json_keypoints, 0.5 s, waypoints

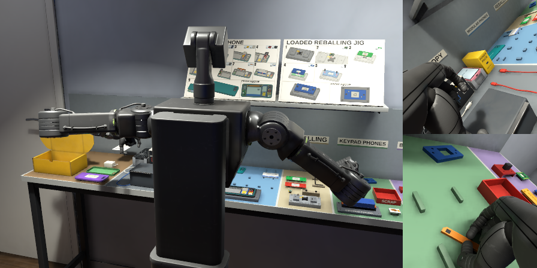R 518 -522 1, 20 12 -97, 54 -84 0, 0, tips 14 30 91, 15 46 92, 6 37 56, -8 33 51, -18 33 45. L 385 418 172, 15 -30 -94, -81 51 -29, 39, tips 12 -4 96, 12 -74 97, 5 -36 62, -8 -33 55, -18 -33 49. Base. Camera -1007 -287 667, 93 26 -26, 27 -96 0
{"right": {"points": [494.0, -536.7, 117.5, 512.2, -513.8, 0.7, 522.9, -530.7, 0.7], "thumb": [14.4, 29.5, 90.7], "index": [15.4, 46.5, 92.3], "middle": [5.6, 36.6, 55.7], "ring": [-8.2, 33.3, 50.7], "little": [-17.7, 33.2, 45.5]}, "left": {"points": [366.9, 453.8, 285.4, 360.9, 432.8, 163.8, 408.5, 403.1, 180.7], "thumb": [12.5, -4.2, 96.4], "index": [12.4, -74.2, 97.1], "middle": [5.4, -36.4, 62.1], "ring": [-8.2, -33.5, 55.4], "little": [-18.2, -33.2, 49.5]}, "base": [0.0, 0.0, 0.000]}

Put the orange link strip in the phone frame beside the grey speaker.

{"right": {"points": [497.9, -518.0, 151.9, 515.1, -494.3, 35.1, 526.6, -511.2, 35.1], "thumb": [15.5, 37.0, 87.3], "index": [16.7, 40.8, 88.9], "middle": [5.6, 37.6, 52.4], "ring": [-8.2, 33.8, 48.5], "little": [-17.9, 34.2, 43.6]}, "left": {"points": [367.0, 453.8, 285.4, 360.7, 432.9, 163.7, 408.8, 402.9, 180.8], "thumb": [12.7, -3.9, 96.1], "index": [12.5, -74.7, 97.5], "middle": [5.4, -36.5, 62.1], "ring": [-8.2, -33.6, 54.9], "little": [-18.1, -33.5, 49.2]}, "base": [0.0, 0.2, 0.000]}
